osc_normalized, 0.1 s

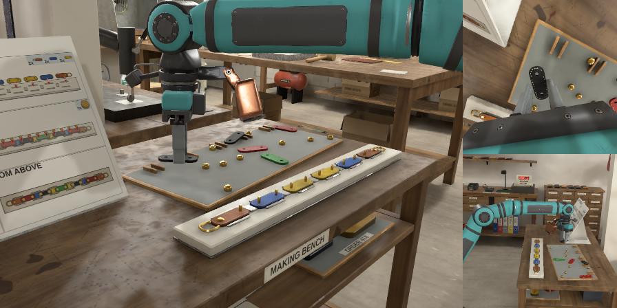R 916 13 64, 0 0 -100, 40 -92 0, 27. Camera 512 704 333, 38 -87 -32, -91 -41 2

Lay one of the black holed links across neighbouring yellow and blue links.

[-0.103, -0.005, 0.001, 0.001, -0.002, 0.111, 0.59]
